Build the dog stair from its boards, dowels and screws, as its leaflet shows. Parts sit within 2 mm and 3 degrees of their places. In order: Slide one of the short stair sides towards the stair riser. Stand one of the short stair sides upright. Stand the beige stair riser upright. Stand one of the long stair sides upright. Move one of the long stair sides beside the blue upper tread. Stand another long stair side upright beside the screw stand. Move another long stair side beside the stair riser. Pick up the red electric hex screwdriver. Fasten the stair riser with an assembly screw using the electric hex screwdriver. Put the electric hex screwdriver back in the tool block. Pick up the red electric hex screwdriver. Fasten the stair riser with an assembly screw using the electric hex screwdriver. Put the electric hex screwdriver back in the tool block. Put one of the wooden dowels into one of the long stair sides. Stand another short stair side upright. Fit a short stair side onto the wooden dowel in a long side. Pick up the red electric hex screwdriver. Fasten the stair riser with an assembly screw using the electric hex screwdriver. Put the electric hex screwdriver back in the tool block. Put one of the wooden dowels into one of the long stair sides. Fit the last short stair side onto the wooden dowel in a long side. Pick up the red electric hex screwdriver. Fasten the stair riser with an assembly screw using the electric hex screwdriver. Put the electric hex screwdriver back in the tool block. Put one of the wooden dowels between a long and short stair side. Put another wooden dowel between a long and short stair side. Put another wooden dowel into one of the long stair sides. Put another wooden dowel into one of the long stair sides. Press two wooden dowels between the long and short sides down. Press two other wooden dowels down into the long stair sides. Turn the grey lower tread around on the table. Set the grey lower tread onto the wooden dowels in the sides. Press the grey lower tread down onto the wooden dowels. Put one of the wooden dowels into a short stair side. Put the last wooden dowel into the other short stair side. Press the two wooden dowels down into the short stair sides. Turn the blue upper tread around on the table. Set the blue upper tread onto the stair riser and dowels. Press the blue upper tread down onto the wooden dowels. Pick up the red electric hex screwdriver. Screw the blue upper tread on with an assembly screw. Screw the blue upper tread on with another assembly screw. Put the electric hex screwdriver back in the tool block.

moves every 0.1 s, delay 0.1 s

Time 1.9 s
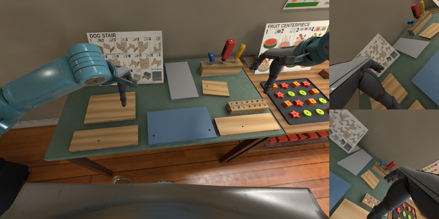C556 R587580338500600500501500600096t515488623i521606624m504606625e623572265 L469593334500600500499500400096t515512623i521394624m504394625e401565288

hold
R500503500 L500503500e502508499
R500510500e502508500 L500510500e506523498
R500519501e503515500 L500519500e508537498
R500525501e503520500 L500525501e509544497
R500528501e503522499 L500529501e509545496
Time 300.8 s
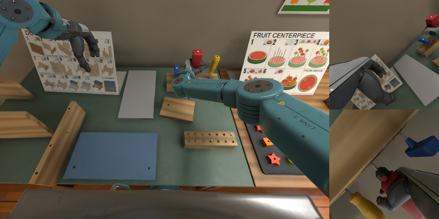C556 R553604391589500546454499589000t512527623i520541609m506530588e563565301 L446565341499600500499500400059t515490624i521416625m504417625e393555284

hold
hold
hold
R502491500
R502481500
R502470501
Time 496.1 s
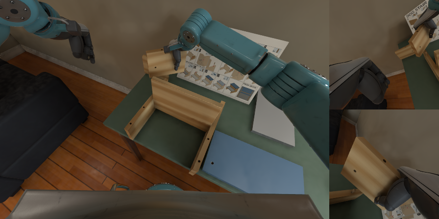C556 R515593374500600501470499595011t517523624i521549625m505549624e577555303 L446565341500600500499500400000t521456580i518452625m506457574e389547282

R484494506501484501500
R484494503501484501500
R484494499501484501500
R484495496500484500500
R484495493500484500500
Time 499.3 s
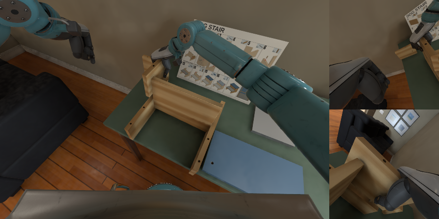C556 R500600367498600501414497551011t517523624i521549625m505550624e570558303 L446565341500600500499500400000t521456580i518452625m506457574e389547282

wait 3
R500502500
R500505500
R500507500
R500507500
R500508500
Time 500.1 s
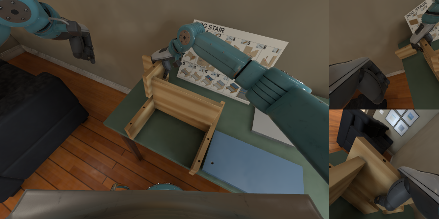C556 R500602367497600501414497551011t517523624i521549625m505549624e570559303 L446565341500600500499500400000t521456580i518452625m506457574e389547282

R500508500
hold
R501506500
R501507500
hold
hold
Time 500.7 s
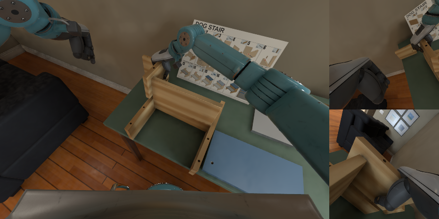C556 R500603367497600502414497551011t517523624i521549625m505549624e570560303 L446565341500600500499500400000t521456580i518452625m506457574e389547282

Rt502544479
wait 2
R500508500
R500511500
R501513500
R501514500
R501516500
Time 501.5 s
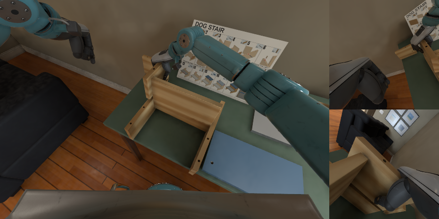C556 R500604368497600502414497551011t516523624i521549625m505549624e569560303 L446565341500600500499500400000t521456580i518452625m506457574e389547282

R501517500
R501517500t504545479i495468479m501487492
R501518500
R501518500
R501519500
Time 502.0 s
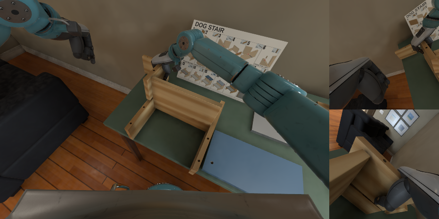C556 R499606368497600502414497551011t516522624i521548625m503549624e569561303 L446565341500600500499500400000t521456580i518452625m506457574e389547283

R501519500
R501519500
R501520500
R501520500
R501520500
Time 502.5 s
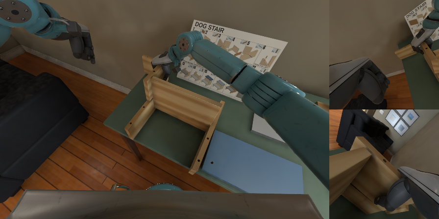C556 R499607368497600502414496551011t516522624i521548625m503548624e568562303 L446565341500600500499500400000t521456580i518452625m506457574e389547283

R501521500
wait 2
R502521500499499499500
R502521500499498499500
R501521500500497499500
R501521500500497499500
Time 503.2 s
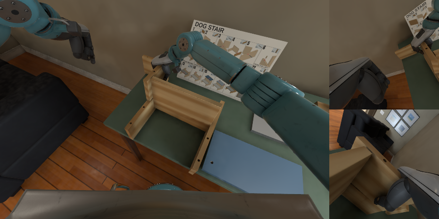C556 R499607368497600502413496549011t517522624i521548625m503548623e568562303 L446565341500600500499500400000t521456580i518452625m506457574e389547283

hold
R502521500499499499500
hold
hold
R500501502499500500500
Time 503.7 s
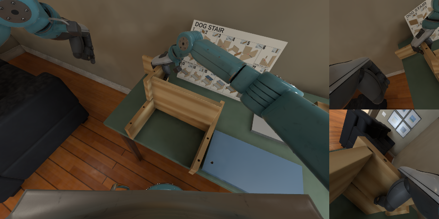C556 R499607368497600502412496547011t517522624i521548625m503548623e567562303 L446565341500600500499500400000t521456580i518452625m506457574e389547283

hold
R499502502
R500502500
hold
R500500500500500500500
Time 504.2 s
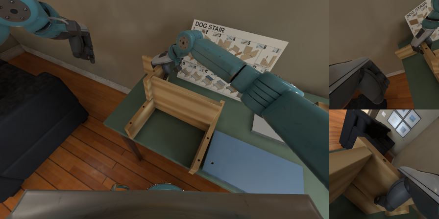C556 R499607368497600501412497547011t517522624i521548625m503548624e568561303 L446565341500600500499500400000t521456580i518452625m506457574e389547282

hold
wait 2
Rt502538486i496475486m502490494
Rt500513497i499491496m501497498
Rt500499500i500501500m500501500
Rt500499500m500501500
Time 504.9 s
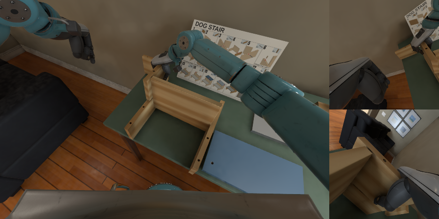C556 R499607368497600502412496547013t517521624i522549625m503549624e568562302 L446565341500600500499500400000t521456580i518452625m506457574e389547282

Rt500499500i499501500m500501500
Rt500499500i500502500m500502500
Rt500497500i500507500m500508500
Rt499494500i500520499m500517500
Rt498490500i500522500m501518501
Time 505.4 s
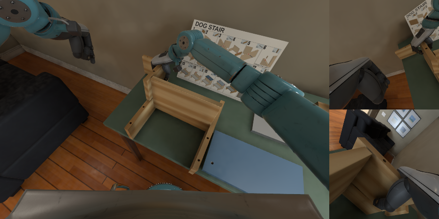C556 R499607368497600502412496547027t517516624i522558625m503558624e568561302 L446565341500600500499500400000t521456580i518452625m506457574e389547282

Rt498485500i500522500m501520501
Rt498483500i500516501m501518501
Rt499487499i500510500
hold
hold
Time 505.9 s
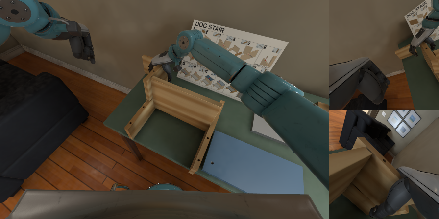C556 R499607368497600501412497547070t514497624i522583626m504582625e568561302 L446565341500600500499500400000t521456580i518452625m506457574e389547282

Rt500501500
Rt500503501
Rt500504501
Rt500504501
Rt501504501
Rt501504501
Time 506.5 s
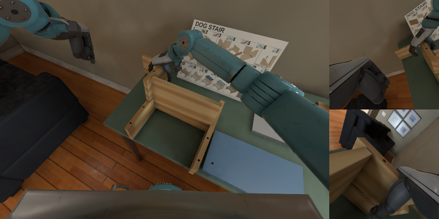C556 R499607368497600501412497547068t514500624i522584625m504583625e568561302 L446565341500600500499500400000t521456580i518452625m506457574e389547282

Rt501504500
hold
Rt500502500
Rt500501500
hold
hold
hold
Rt500499500
hold
hold
hold
hold
Rt500499500
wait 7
Rt500500499
hold
hold
hold
hold
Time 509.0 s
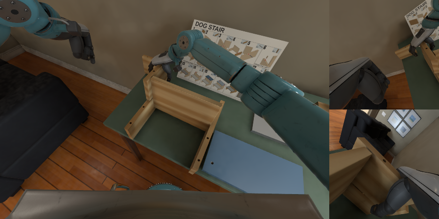C556 R499607368497600501412497547065t515503624i522584625m504583625e568561302 L446565341500600500499500400000t521456580i518452625m506457574e389547282

Rt499500501
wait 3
Rt500501500
hold
hold
Rt501501500
R502501499500499499500t501500500
R503498498
R502483498
R501465499
R500456500t500501500
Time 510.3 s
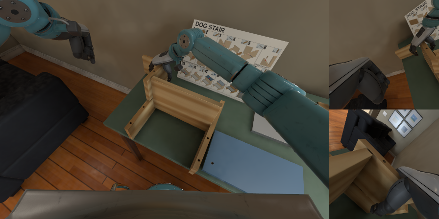C556 R500604367498600501411498547064t515504624i522584625m504583625e569560303 L446565341500600500499500400000t521456580i518452625m506457574e389547282

R500458500t500503500
R500465500t500504500
R500473500t500505500
R500485500
R499494500
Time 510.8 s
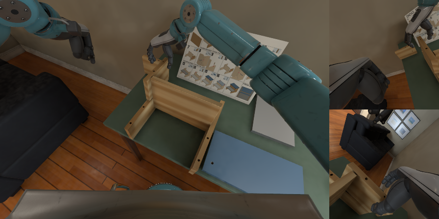C556 R500585367498600502412497547060t516508624i522584625m504583625e570552305 L446565341500600500499500400000t521456580i518452625m506457574e389547282

hold
hold
hold
R510493496500505500500
R521485491500510500500
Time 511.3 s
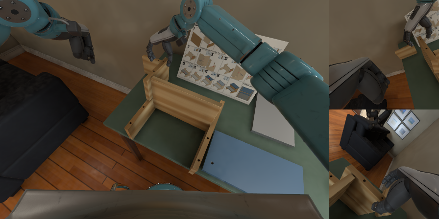C556 R500583367498600501412497547058t516510624i522584625m504583625e570551305 L446565341500600500499500400000t521456580i518452625m506457574e389547282

R531478488500514500500
R535475485499517500500e540492493
R538472484499518500500
R539472484499518500500
R539475484499519500500
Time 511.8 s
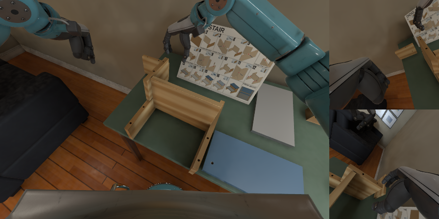C556 R519570359498600502431497572058t516510624i522584625m504583625e592548301 L446565341500600500499500400000t521456580i518452625m506457574e389547282

R539479484499519499500
R540483484499519499500
R540487484499518500500
R539494484499518500500
R539499484499519499500
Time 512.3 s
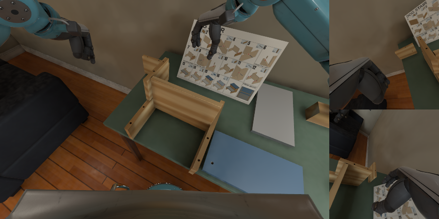C556 R538562352499600502456498590058t516510624i522584625m504583625e604545296 L446565341500600500499500400000t521456580i518452625m506457574e389547282

R539503484498519499500
R539505484498519500500
R538506484499518500500e525498478
R536506485499517499500
R530505488499514499500
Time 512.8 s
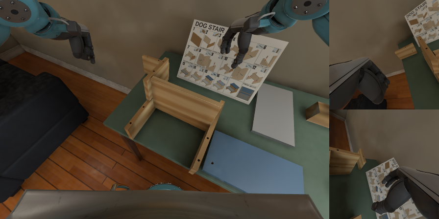C556 R558564343499600501488499599058t516510624i522584625m504583625e618545285 L446565341500600500499500400000t521456580i518452625m506457574e389547282

R523504491499511499500
R513503495500506500500
R505501498500502500500
hold
hold
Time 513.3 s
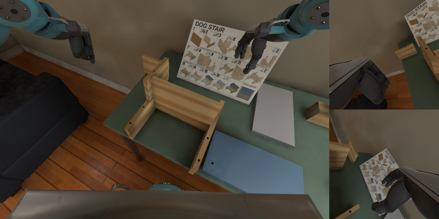C556 R566565340500600500501500600058t516510624i522584625m504583625e624545279 L446565341500600500499500400000t521456580i518452625m506457574e389547282

hold
B500498499
B500494494
B500487488
B500479482
